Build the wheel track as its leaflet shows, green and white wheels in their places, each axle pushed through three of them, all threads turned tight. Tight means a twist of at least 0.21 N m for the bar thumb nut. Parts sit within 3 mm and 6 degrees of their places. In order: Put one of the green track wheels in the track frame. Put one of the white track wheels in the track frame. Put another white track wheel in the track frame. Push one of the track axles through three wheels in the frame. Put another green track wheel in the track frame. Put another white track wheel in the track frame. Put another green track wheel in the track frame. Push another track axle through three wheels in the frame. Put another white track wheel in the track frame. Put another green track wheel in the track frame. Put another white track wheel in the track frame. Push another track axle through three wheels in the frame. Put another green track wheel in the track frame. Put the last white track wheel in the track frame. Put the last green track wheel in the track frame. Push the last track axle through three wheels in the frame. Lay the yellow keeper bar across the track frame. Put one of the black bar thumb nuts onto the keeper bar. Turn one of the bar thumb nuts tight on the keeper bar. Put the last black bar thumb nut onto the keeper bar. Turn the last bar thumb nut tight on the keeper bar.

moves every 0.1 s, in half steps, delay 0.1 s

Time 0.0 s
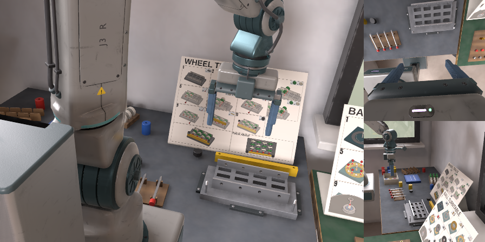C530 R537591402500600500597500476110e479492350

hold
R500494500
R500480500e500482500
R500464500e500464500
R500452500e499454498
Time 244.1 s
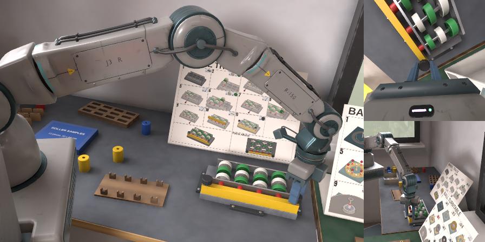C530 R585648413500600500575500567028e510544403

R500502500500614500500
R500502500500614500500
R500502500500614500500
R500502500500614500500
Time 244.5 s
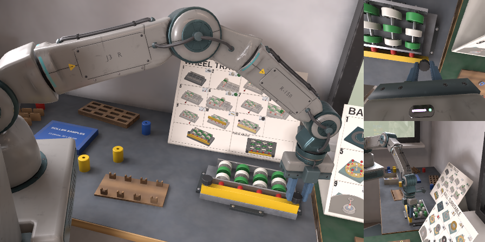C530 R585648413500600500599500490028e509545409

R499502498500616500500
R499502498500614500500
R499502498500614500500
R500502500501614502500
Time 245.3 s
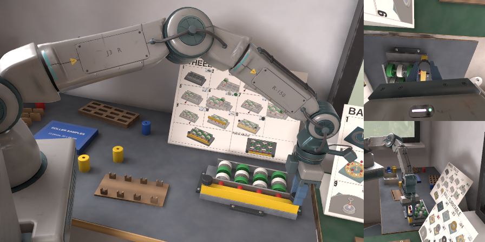C530 R585648413500600500480500402028e506549419

R497502499503614501500
R497502499503614501500
R498502501500614500500
R498502501500614500500e495518519
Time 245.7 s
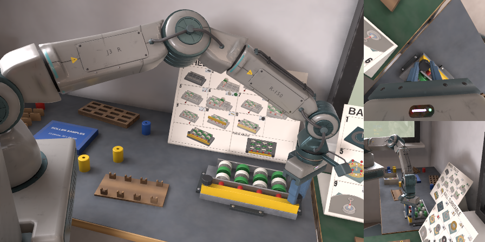C530 R585648413500600500414500449028e505552423

R498502501500612500500
R498502501500612500500
R498502501500614500500
R498502501500614500500e495516515
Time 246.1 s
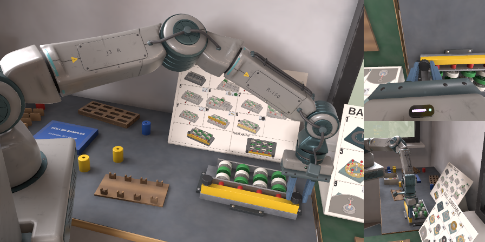C530 R585648413500600500404500529028e504555426

R498502501500606500510
R498502501500566500500
R498502501500526500500
hold
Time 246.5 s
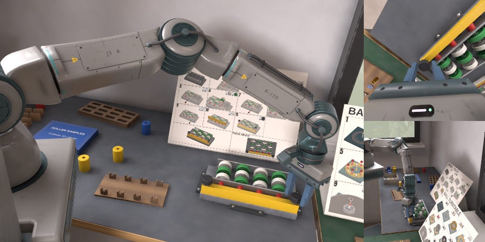C530 R585648413500600500445500584038e504558428

R501500497500492500500
R501498497500452500500
R500498500500412500500e503492493
R499500503502390499500
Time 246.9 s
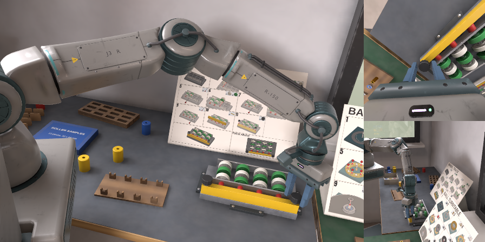C530 R585648413500600500436500577038e504557428

R500500500500386500500
R502498499500386500500
R500498500500388500500
R498500501500388500500e503488489
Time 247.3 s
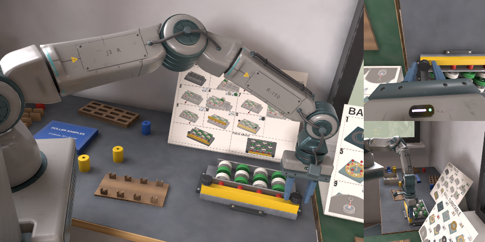C530 R585648413500600500400500506038e505555425

R500500500500386500500
R499500498500386500500
R500498500500386500500
R500498500500386500500
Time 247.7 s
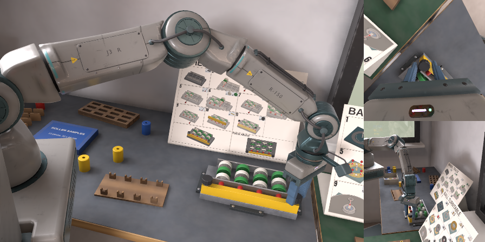C530 R585648413500600500428500430038e506552422

R500500500500388500500
R500500500500388500500
R500498500499386498500e505490485
R500498500499386498500
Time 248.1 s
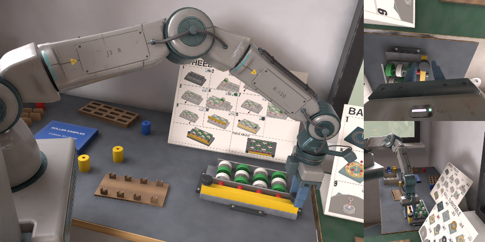C530 R585648413500600500503500400038e507549417

R499500498500388500500
R500500500500388500500
R500500500500386500500
R498500501500386500500
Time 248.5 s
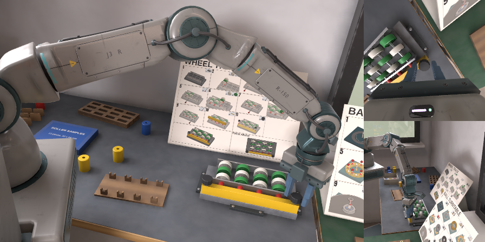C530 R585648413500600500576500435038e508547413

R499500498500388500500
R500498500499388498500
R501498502499386498500
R500500500500386500500
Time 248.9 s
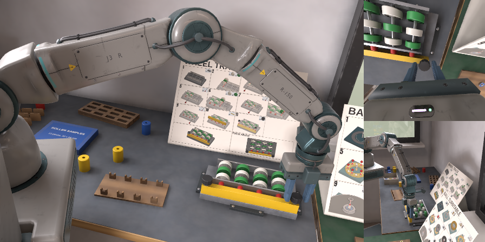C530 R585648413500600500599500512038e509545407

R499500498500388500500e505498481
R499500498500388500500
R500498500500394500500
R500500500500432500500
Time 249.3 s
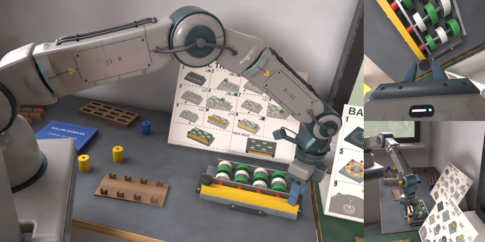C530 R585648413500600500558500582038e510544403

R500500500
hold
hold
R500500500500500500478
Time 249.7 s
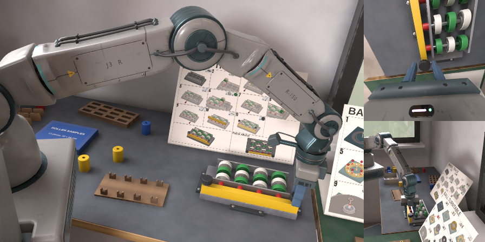C530 R585648413500600500531500595038e510544400

R500500500
hold
hold
R500500500500508500500
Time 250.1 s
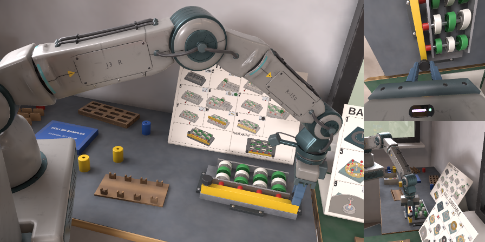C530 R585648413500600500531500595028e510544400

R500500500500546500500
R500500500500588500500
R500500500500610500500
R500500500500614500500
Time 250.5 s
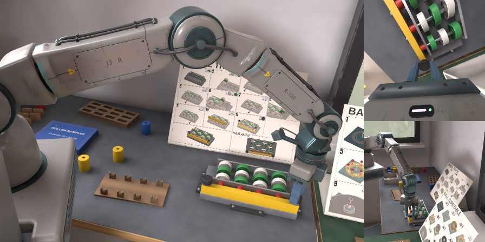C530 R585648413500600500567500574028e510544402

R500500500500614500500
R500500500500612500500
R500500500500612500500
R500500500500614500500
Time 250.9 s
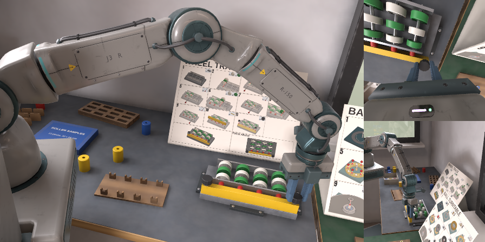C530 R585648413500600500600500500028e509545408

R500500500500614500500
R500500500500612500500
R500500500500612500500e492510529
R500500500502614499500
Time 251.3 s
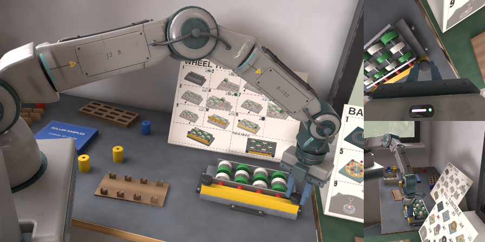C530 R585648413500600500567500426028e508547413

R500500500500614500500
R500500500500614500500
R500500500502612499500
R500500500500612500500
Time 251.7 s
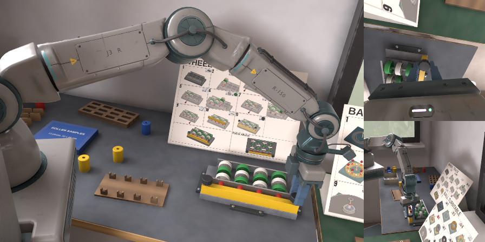C530 R585648413500600500490500400028e507549418

R500500500501614502500
R498500501502614499500
R498500501502614499500e495514522
R498500501500614500500
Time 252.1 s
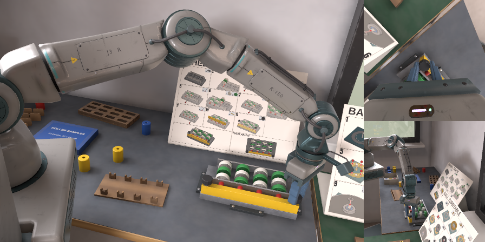C530 R585648413500600500420500440028e506552422

R498500501500612500500
R500500500502612499500
R500500500500614500500
R498500501500614500500
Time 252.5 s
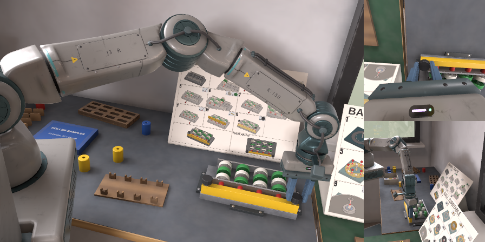C530 R585648413500600500402500519028e505555425

R498500501500614500500e494518518
R498500501500606500510
R498500501500566500500
R499500498500524500500
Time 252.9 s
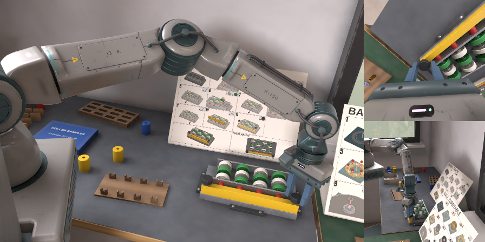C530 R585648413500600500443500582038e504558428

R501500497500504500500
R499500498500492500500
R500500500500454500500
R500500500500412500500
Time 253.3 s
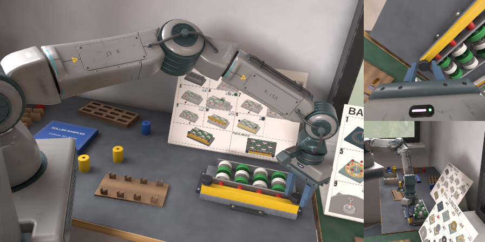C530 R585648413500600500442500581038e504558429

R500498500500390500500
R500498500500386500500
R500498500500388500500e503488489
R500500500500388500500
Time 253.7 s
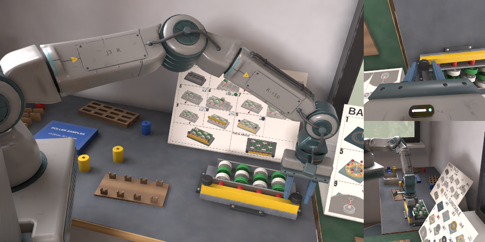C530 R585648413500600500401500516038e505555426

R498500501500386500500
R500498500500386500500
R501498497500386500500
R500500500500386500500
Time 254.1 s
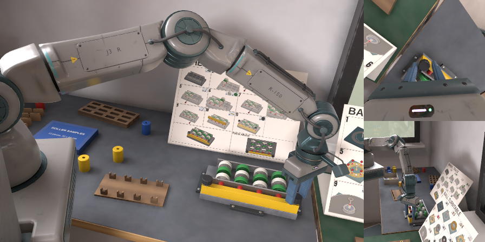C530 R585648413500600500421500438038e505552423

R500500500500388500500e501488486
R500500500500388500500
R500500500500386500500
R500498500500386500500
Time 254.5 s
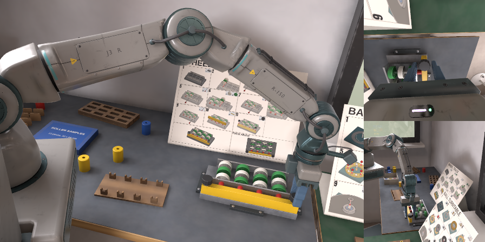C530 R585648413500600500493500400038e506550419

R500498500500388500500
R500500500500388500500
R500500500499386498500
R499500498499386498500
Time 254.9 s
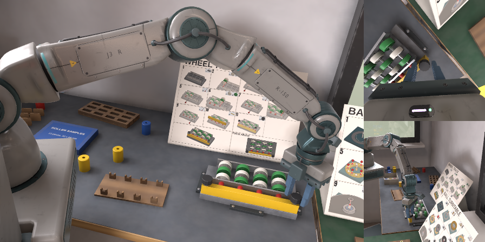C530 R585648413500600500569500427038e508547414

R498498501500388500500e505492481
R500500500500388500500
R500500500500386500500
R499500498500386500500
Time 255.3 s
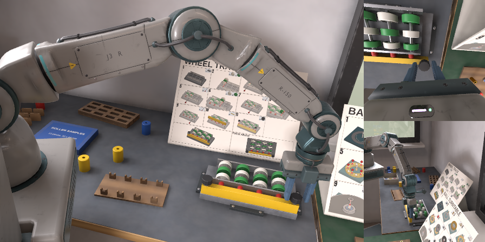C530 R585648413500600500600500502038e509545410

R500498500500388500500
R500498500500388500500
R500500500499388498500
R500500500501394497500
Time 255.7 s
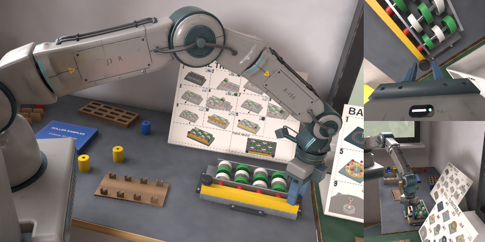C530 R585648413500600500566500575038e510544404

R500500500500432500500
R499502498
hold
hold
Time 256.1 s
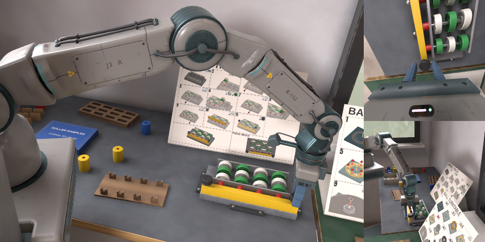C530 R585648413500600500531500595038e510544400

hold
R500500500500500500478
hold
hold
hold
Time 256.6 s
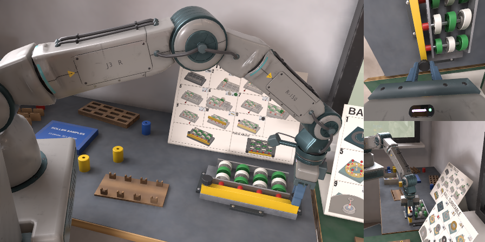C530 R585648413500600500531500595028e511544400

R500500500500508500500
R500500500500546500500
R500500500500588500500e492500526
R500500500500608500500
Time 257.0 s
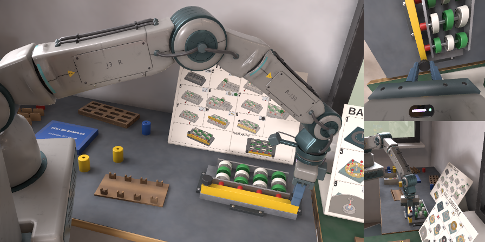C530 R585648413500600500544500590028e510544401

R500500500500612500500
R500500500502614499500
R500500500502614499500
R500500500500612500500
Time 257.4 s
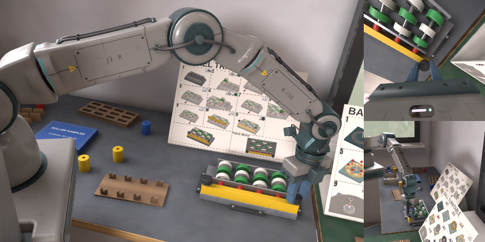C530 R585648413500600500595500530028e509545407

R500500500500612500500
R500500500500614500500
R500500500500614500500e493510530
R500500500500612500500
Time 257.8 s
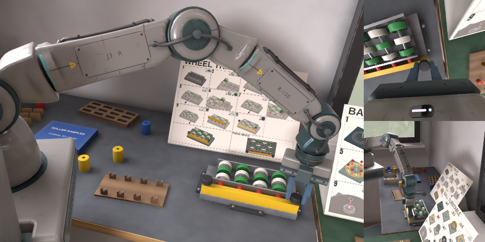C530 R585648413500600500587500450028e508546412

R500500500500612500500
R500500500500614500500
R500500500500614500500
R500500500501614502500
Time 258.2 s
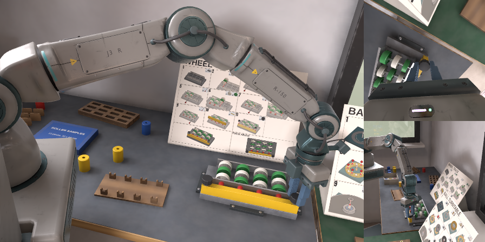C530 R585648413500600500521500402028e507549417

R498500501503612501500
R498500501502612499500
R498500501500614500500e492514521
R498500501500614500500
